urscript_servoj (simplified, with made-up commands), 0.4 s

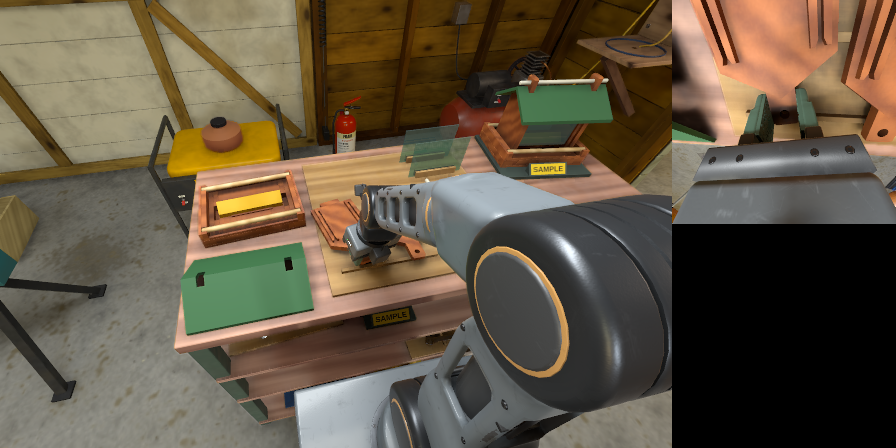R joints 1 -5 137 7 33 -18, 389 10 897, 25 7 -97, 20 -98 -2, 30. Torso joints 401. Base. Head -12 48. Camera 17 150 1427, 65 -14 -74, -21 -98 0
servoj([0.0097, -0.0861, 2.3982, 0.1304, 0.5824, -0.3106])
rq_move(174)
set_torso([0.401])
set_base([0.000, 0.000, 0.0000])
set_head([-0.2098, 0.8384])

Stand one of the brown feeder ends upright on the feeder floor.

servoj([0.0094, -0.0957, 2.3934, 0.1276, 0.5966, -0.3074])
rq_move(253)
set_base([0.000, 0.000, 0.0002])
